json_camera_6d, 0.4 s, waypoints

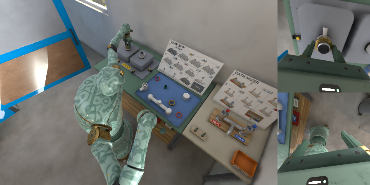R 42 241 773, 2 56 83, -10 82 -56, 110. L -121 -518 1469, 3 56 83, 67 61 -43, 57. Base. Camera 1067, -3 -56 -83
{"right": {"position": [0.042, 0.241, 0.773], "rotation": [0.995, 0.065, -0.074, -0.095, 0.824, -0.558], "gripper": 0.110}, "left": {"position": [-0.121, -0.518, 1.469], "rotation": [0.745, -0.565, 0.355, 0.667, 0.605, -0.435], "gripper": 0.057}, "base": [0.000, 0.000, 0.000]}

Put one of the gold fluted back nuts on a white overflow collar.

{"right": {"position": [0.042, 0.241, 0.773], "rotation": [0.995, 0.064, -0.075, -0.095, 0.825, -0.558], "gripper": 0.110}, "left": {"position": [-0.121, -0.521, 1.467], "rotation": [0.985, 0.120, -0.127, -0.170, 0.822, -0.543], "gripper": 0.052}, "base": [0.000, 0.000, 0.000]}
